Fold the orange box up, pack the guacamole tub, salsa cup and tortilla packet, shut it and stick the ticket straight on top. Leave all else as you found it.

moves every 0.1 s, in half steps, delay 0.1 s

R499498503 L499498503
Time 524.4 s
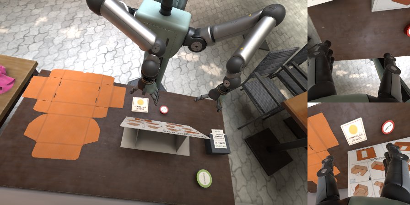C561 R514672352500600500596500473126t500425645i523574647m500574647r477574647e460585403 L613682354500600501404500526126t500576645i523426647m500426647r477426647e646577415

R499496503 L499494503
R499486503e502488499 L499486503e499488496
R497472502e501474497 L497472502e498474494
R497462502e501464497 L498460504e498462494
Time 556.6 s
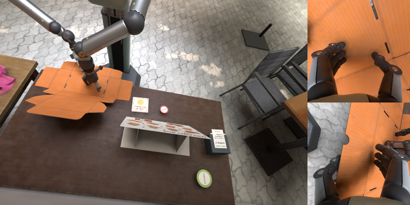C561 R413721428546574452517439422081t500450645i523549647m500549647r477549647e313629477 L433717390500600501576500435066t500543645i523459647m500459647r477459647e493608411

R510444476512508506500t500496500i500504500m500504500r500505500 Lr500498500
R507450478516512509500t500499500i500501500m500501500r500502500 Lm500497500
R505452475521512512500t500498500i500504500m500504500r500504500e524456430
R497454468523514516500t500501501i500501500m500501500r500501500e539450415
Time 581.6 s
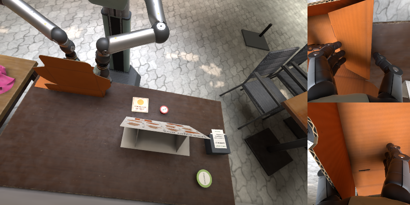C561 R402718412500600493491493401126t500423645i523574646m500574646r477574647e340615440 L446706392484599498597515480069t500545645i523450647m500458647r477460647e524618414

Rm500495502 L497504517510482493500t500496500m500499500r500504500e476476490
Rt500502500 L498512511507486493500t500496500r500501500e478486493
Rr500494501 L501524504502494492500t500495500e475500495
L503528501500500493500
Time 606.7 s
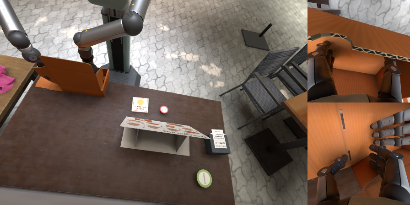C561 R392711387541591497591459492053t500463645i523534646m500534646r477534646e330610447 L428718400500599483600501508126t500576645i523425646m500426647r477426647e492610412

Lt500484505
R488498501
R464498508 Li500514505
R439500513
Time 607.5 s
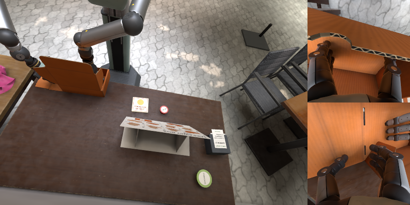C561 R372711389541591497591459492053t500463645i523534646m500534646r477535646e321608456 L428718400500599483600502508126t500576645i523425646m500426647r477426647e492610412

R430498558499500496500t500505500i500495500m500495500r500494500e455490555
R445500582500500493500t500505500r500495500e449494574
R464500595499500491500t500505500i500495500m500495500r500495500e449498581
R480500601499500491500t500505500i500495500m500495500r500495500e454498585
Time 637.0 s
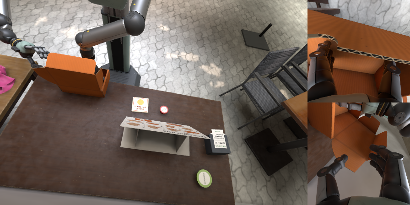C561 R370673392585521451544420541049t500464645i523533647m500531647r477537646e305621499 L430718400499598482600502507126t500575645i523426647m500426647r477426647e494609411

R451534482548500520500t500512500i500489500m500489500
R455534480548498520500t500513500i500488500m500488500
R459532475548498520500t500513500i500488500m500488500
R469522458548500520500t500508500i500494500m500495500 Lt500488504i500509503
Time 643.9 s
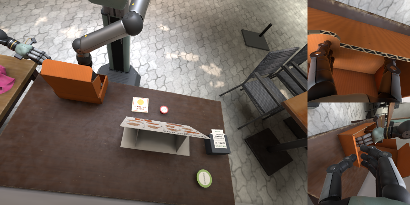C561 R370685401583553482552415488008t500486645i523512646m500512646r477513647e307621488 L429718387499599483600502507126t500576645i523426647m500426647r477426647e492610412

R511500590 L505488497
R512498606 L503466501
R513496610499498498500 L501446509t500497501i500499500e511464495
R516496611 L504426512t500505499i500497499
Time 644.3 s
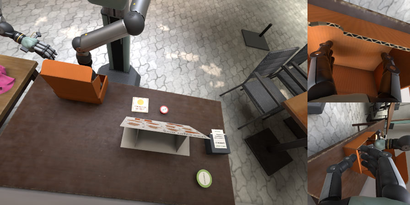C561 R372685422583553483552415489008t500486645i523512646m500512647r477512647e302612505 L429711387498598482600503507124t500568647i523429648m500426647r477426647e494605411

R516498608 L505414514t500507498i500497499
R515498606500502500500 L504408519t500506498i500498499
R513498600 L510410525500502500500
R510496564502502499500 L536420521499514496500t500502499e533442502
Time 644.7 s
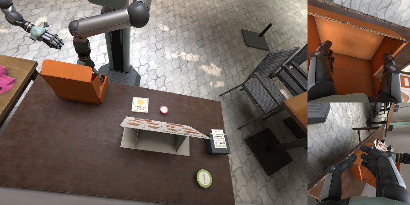C561 R375685444583553482552415489008t500486645i523512646m500512647r477512647e301597519 L430692391497598482600504506126t500574646i523427647m500426647r477426647e499594410

R505498521 L563430515500526493500e546422507
L580438503502528492500e560420512
L586444494504526492500e563430517
L589448488506526491500e564436522
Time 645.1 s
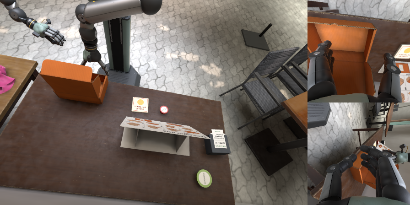C561 R375685447583553482552415488008t500486645i523512646m500512646r477512647e301595520 L445678391499599483599499487126t500575645i523426647m500426647r477426647e513578413

R502498503 L588450483507524493500e563448525
L588454480507522493500
L589454475505520494500
L590454469507518495500
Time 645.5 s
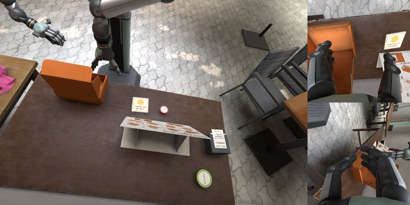C561 R375685447583553482552415488008t500486645i523512646m500512647r477512647e301595520 L464667387501599488595495470126t500575645i523426647m500426647r477426647e528568419

L588454466505516497500
L585454461502512499500e553478531
L581452459498512501500e552480532
L579450455496510505500e552486532
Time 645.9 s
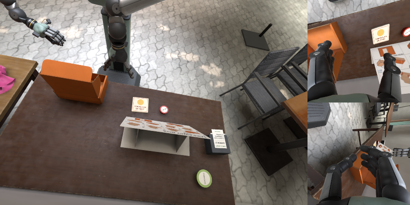C561 R375685447583553482552415488008t500486645i523512646m500512647r477512647e301595520 L483657378500599489591496459126t500575645i523426647m500426647r477426647e541564426

L577450454495510506500
L578448451493510507500
L576446452491510511500
L576446455489510512500
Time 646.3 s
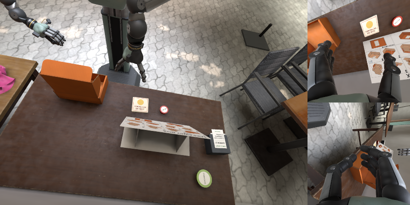C561 R375685447583553482552415488008t500486645i523512646m500512647r477512647e301595520 L499646367492599485588500452126t500575645i523426647m500426647r477426647e553563433

L571450458488510511500
L545468474492506506500
L517490493497502502500
hold
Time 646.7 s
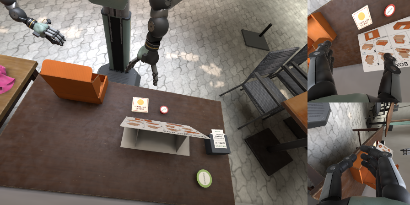C561 R375684447583553482552415488008t500486645i523512646m500512647r477512647e301595520 L509639361486597480585502448126t500575645i523426647m500426647r477426647e559564438

hold
hold
hold
L502498503
R501500504
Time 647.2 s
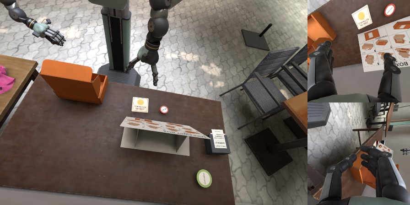C561 R375685447583553482552415488008t500486645i523512646m500512647r477512647e301595520 L509639361486597480585502448126t500575645i523426647m500426647r477426647e559564438

L501498504
hold
R501498502 L502498503
hold
B500502499
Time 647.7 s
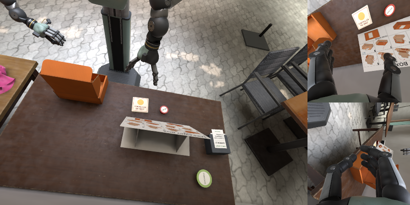C561 R375685447583553482552415488008t500486645i523512646m500512647r477512647e301595520 L509639362486597480586502448126t500575645i523426647m500426647r477426647e559564438

B502506498
B505513496
B507521495
B509529493
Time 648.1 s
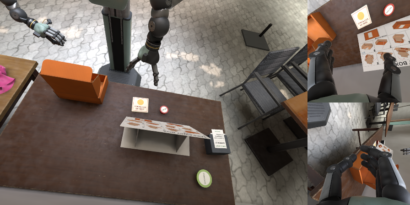C561 R377685446583553481551415487008t500486645i523512646m500512647r477512647e306595519 L510639360486597480585501447126t500575645i523426647m500426647r477426647e563564435

B512535491
B514541489
B516546487
B517550486
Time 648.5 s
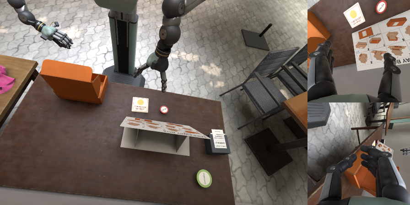C561 R392685441582553479551415486008t500486645i523512646m500512647r477512647e323595516 L522639350485597480583502445126t500575645i523426647m500426647r477426647e577564423

B519555485
B521559483
B522562483
B522565483
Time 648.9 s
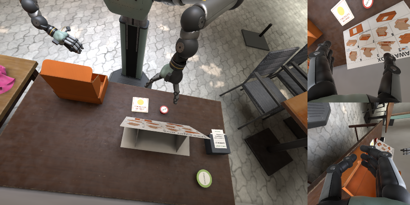C561 R411685432581553475550415483008t500486645i523512646m500512647r477512647e347595510 L536639335484597481581502441126t500575645i523426647m500426647r477426647e596564404

B522566482
B523567481
B523566482
B523565482
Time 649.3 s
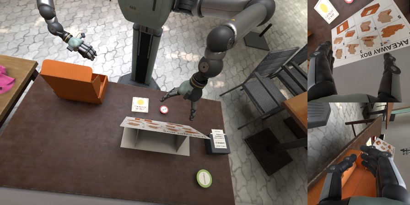C561 R434685420579553470549415481008t500486645i523512646m500512647r477512647e374595502 L554639317483597482577502437126t500575645i523426647m500426647r477426647e617564382

B522564482
B522563483
B521560484
B519555485
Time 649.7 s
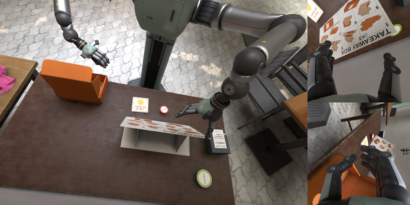C561 R455685408578553466548415478008t500486645i523512646m500512647r477512647e399595493 L569639298482597483574502432126t500575645i523426647m500426647r477426647e636564361

B517550486
L496496505 B516546487
B514540489
B511534491
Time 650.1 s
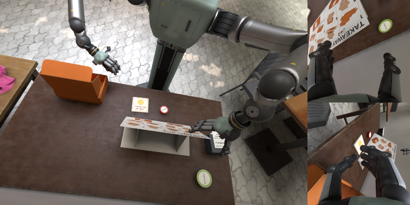C561 R471685398576553463547415476008t500486645i523512646m500512647r477512647e418595485 L581640283481597484571502429126t500575645i523426647m500426647r477426647e649564344

B509527492
B507520494
B505514496
hold
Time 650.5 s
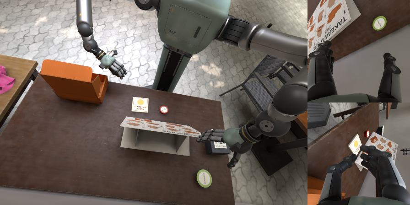C561 R479685392575553461547415475008t500486645i523512646m500512647r477512647e426595481 L586640275481597484569502428126t500575645i523426647m500426647r477426647e655564336

hold
hold
hold
hold
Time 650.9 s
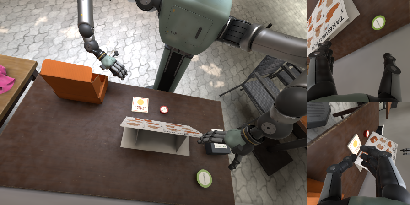C561 R479685392575553461547415475008t500486645i523512646m500512647r477512647e426595481 L586639275481597484569502428126t500575645i523426647m500426647r477426647e655564336

hold
hold
hold
hold
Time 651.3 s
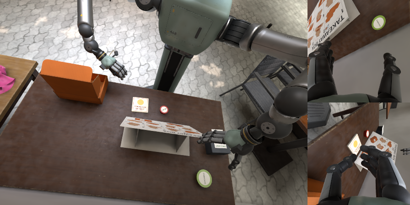C561 R479685392575553461547415475008t500486645i523512646m500512647r477512647e426595481 L586639274481597484569502428126t500575645i523426647m500426647r477426647e654564336

R540504484500502493500t500497500i500503500m500503500r500502500 L514524481502486503500t500498500i500502500m500503500r500502500
R579508467501506484500t500494500i500506500m500506500r500506500 L527550462505470504500t500495500i500505500m500505500r500505500
R595510459505504482500t500491500i500509500m500509500r500509500 L534568455505466504500
R591506459506500484500t500489500i500511500m500511500r500511500 L532570458505468504500t500496500i500504500m500504500r500503500
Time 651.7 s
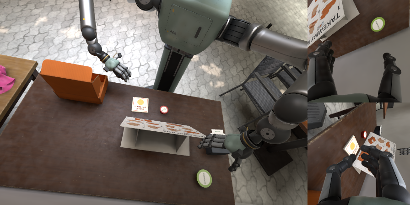C561 R490686387578548460540412473015t500483645i523516646m500516646r477516647e425604476 L589647269482597484579504438124t500572645i523430647m500430647r477430647e654569333

R586504460508496490500t500488500i500512500m500512500r500512500 L534572465504468502500t500497500i500504500m500504500r500503500
R579504460511494495500t500488500i500512500m500512500r500512500 L532572468503468501500t500497500m500504500r500503500
R574502459513488501500t500488500i500512500m500512500r500512500 L532576473502468499500t500499500i500499500m500499500r500499500e486534483
R564500459517482507500t500488500i500511500m500511500r500511500 L530578472502468499500t500494502i500502501m500502501r500502501e484534484
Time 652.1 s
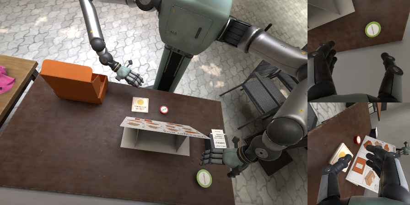C561 R508687378583545466534412468042t500470645i523530647m500530647r477530647e425620465 L596663261485597483591507459115t500568646i523435647m500435647r477434647e652577330

R551498458521474512500t500488500i500511500m500511500r500511500 L529580475502466499500t500501499i500500499m500501499r500500499e484538484
R538498457521470520500t500487500i500512500m500512500r500512500 L529580478501466497500t500498500i500501500m500501500r500500499
R525496459521468527500t500487500i500512500m500512500r500512500 L525580480498466497500t500489502i500505501m500505501r500504501
R516494463521468534500t500487500i500512500m500512500r500512500e526502348 L523578484497464495500t500500499i500500499m500499500r500501500
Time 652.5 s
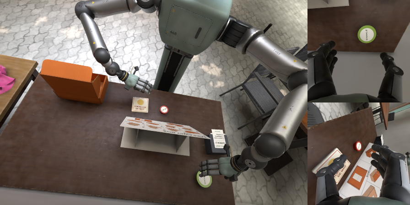C561 R518688369581557490550422464070t500456645i523543647m500543647r477544647e428631439 L603681255492598481599505484113t500566646i523435647m500436647r477434647e649586326

R507496468520468540500t500487500i500511500m500511500r500511500e533476346 L519576489497464495500t500496500i500502500m500503500r500503500
R500500476515470543500t500487500i500511500m500511500r500511500e537454356 L514576493495464496500t500505498i500498499m500498499r500499499
R494506480506474544500t500489500i500511500m500511500r500511500e533436382 L508572497495462496500
R487512485496478544500t500489500i500512500m500512500r500512500e531428404 L501562502497464495500
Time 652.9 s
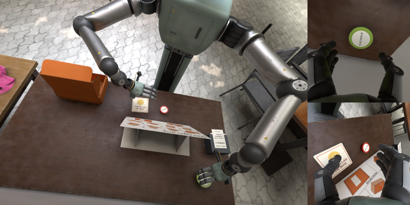C561 R519688362561578515578445470099t500441646i523558647m500558647r477558647e434622410 L607699252501598478599502511109t500564646i523437647m500437647r477436647e643595323

R482518491491482543500t500488500i500510500m500510500r500511500e526430429 L499536506497478495500
R479526495485486542500t500487499i500507500m500507500r500511499e525438444 L499510506
R480532502481486540500i500507500m500507500e528448449
R482538505480486541500r500503500e532448451
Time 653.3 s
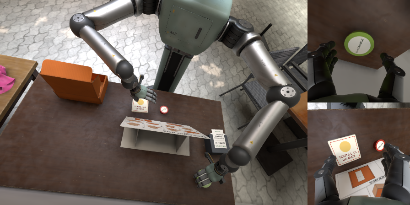C561 R514694360531594514594471484125t500427645i523570647m500570647r477572647e440608397 L607705253507597477597499525113t500566645i523436647m500436647r477435647e640598323

R487548506478486542500e550462439
R496552505480486541500e562484435
R501534504488490525500e545498457
R501512502494496509500e517496483
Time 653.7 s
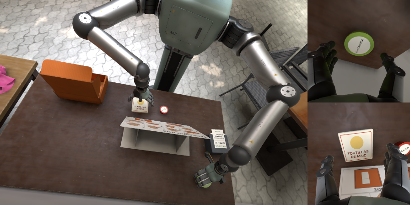C561 R512704360501600501600499497126t500424645i523574647m500574647r477574647e450603385 L607705253506597477597500525113t500566645i523436647m500436647r477435647e640598323

R498500504e503502498
Re497500502
hold
hold
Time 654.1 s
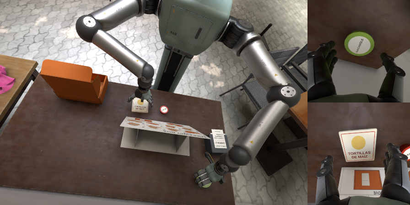C561 R512705360500600500600500497126t500424645i523574647m500574647r477574647e450603385 L607705253506597476597500525113t500566645i523436647m500436647r477435647e640598323

hold
hold
hold
hold
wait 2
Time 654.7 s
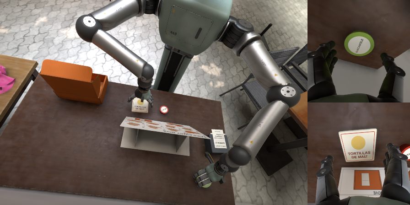C561 R512705360500600500600500497126t500424645i523574647m500574647r477574647e450603385 L607705253506597477597500524113t500566645i523436647m500436647r477435647e640598323

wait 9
R498498501 L497496502
hold
hold
hold
L497520499
L495544496
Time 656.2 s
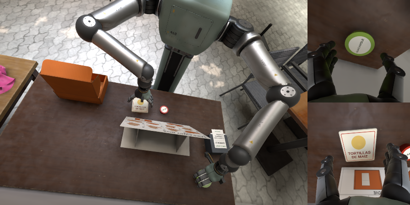C561 R512705360500600500600500497126t500424645i523574647m500574647r477574647e450603385 L607706252506597476597500525113t500566645i523436647m500436647r477435647e639599322

L496546498
R497500502 L497534499
L498520501498500501500
L501512504
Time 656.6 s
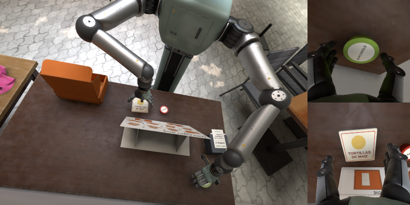C561 R511705360500600500600500497126t500424645i523574647m500574647r477574647e450603385 L606715251506597477597500524113t500566645i523436647m500436647r477435647e636605322

L501504504
L499500503
hold
Lt500497500i500502500m500502500r500502500
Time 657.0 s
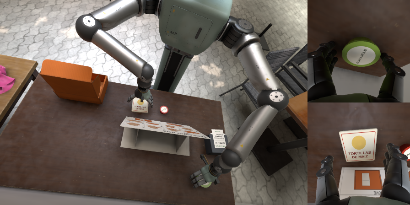C561 R511705360500600500600500497126t500424645i523574647m500574647r477574647e450603385 L606716251506597476597500525113t500566645i523436647m500436647r477435647e636606322

Lt500493500i500505500m500505500r500505500
Lt500490500i500508500m500508500r500508500
Lt500490500i500510500m500510500r500510500
Lt500492500i500511500m500511500r500511500
Lt500502500i500511500m500511500r500511500
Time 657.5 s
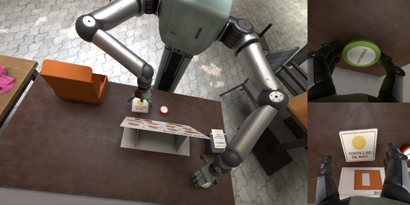C561 R511705360500600500600500497126t500424645i523574647m500574647r477574647e450603385 L606716252506597476597500524093t500556645i523446647m500445647r477445647e636606322

Lt500508500i500512500m500511500r500511500
Lt500502500i500501500m500501500r500501500
Lt500492500i500502500m500502500r500502500
Lt500485500i500504500m500504500r500504500
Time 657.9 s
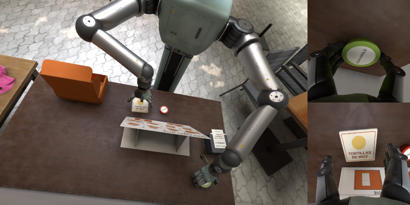C561 R511705360500600500600500497126t500424645i523574647m500574647r477574647e450603385 L606716251506597476597500524088t500560645i523455647m500454647r477454647e636606322

Lt500486500i500506500m500506500r500506500
Lt500488500i500506500m500509500r500506500
Lt500489500i500506499m500512499r500506499
hold
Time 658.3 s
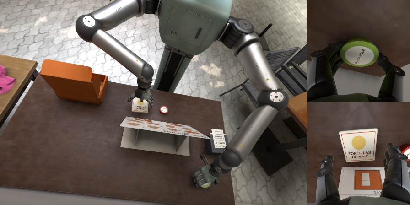C561 R511705360500600500600500497126t500424645i523574647m500574647r477574647e450603385 L606716251506597476597500524082t500553645i523458646m500453647r477457647e636606322

Li500506500r500505500
Lt500488500i500505500
hold
L499494503
L499486503
L499474503
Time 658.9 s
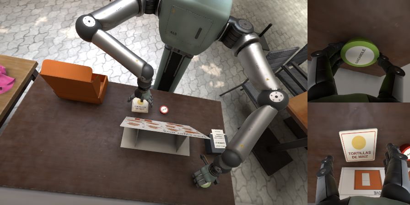C561 R511705360500600500600500497126t500424645i523574647m500574647r477574647e450603385 L606716252506597476597500524082t500553645i523458646m500454646r477458647e636605322

L499456503
L499444503e504468499
L499458503
R499498503
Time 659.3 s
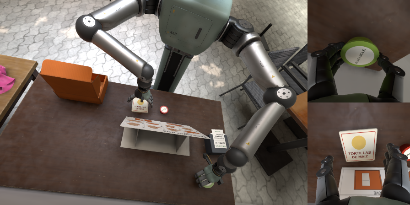C561 R511705360500600500600500497126t500424645i523574647m500574647r477574647e450603385 L606707251506597476597500524082t500553645i523458646m500454646r477458647e639599322

hold
hold
R502524506
R504546509
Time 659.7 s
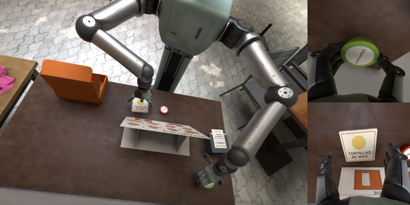C561 R512707360500600500600500497126t500424645i523574647m500574647r477574647e450604385 L606707251506597476597500525082t500553645i523458646m500454646r477458647e639599322

R501546509
R501534504
R498522501
R499514503
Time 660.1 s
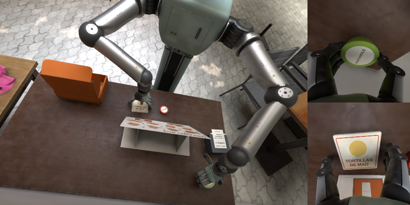C561 R512715361500600500600500497126t500424645i523574647m500574647r477574647e452610385 L606707251506597476597500525082t500553645i523458646m500454646r477458647e639599322

R499506503
R499502503
hold
Rt500504501i500496500m500496500r500496500
Rt500508501i500493500m500493500r500493500
Rt500511500i500491499m500491499r500491499
